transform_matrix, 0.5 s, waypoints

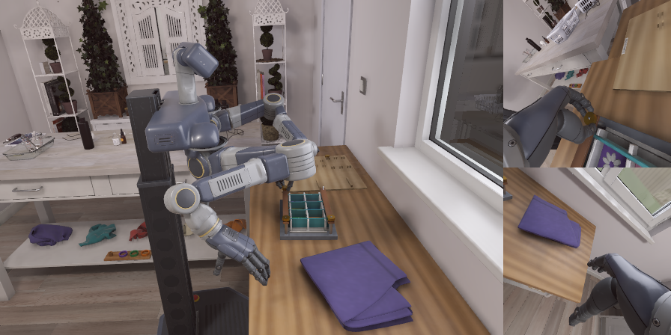R 140 -527 202, 0 0 -100, 96 -27 0, 96, tips 15 -12 123, 21 106 124, 4 106 125, -13 107 122, -28 104 102. L 386 106 93, -2 4 -100, 58 -81 -4, 20, tips 15 -29 124, 25 -64 125, 5 -64 124, -10 -42 56, -22 -42 51. Base. Camera 113 -1178 755, 10 91 -40, 99 -13 -5
right matrix: 0.267 0.964 0.001 0.140 0.964 -0.267 0.002 -0.527 0.003 0.000 -1.000 0.202; gripper: 0.096; thumb: 0.015 -0.012 0.123; index: 0.021 0.106 0.124; middle: 0.004 0.106 0.125; ring: -0.013 0.107 0.122; little: -0.028 0.104 0.102
left matrix: 0.812 0.584 -0.019 0.386 0.584 -0.811 0.039 0.106 0.008 -0.043 -0.999 0.093; gripper: 0.020; thumb: 0.015 -0.029 0.124; index: 0.025 -0.064 0.125; middle: 0.005 -0.064 0.124; ring: -0.010 -0.042 0.056; little: -0.022 -0.042 0.051
base: 0.000 0.000 0.000

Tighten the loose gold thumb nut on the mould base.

right matrix: 0.266 0.964 0.001 0.140 0.964 -0.266 0.002 -0.527 0.003 0.000 -1.000 0.202
left matrix: 0.043 0.998 -0.041 0.386 0.999 -0.043 0.002 0.108 0.001 -0.041 -0.999 0.093; gripper: 0.030; thumb: 0.015 -0.024 0.124; index: 0.025 -0.069 0.125; middle: 0.005 -0.068 0.124; ring: -0.010 -0.041 0.056; little: -0.022 -0.041 0.051
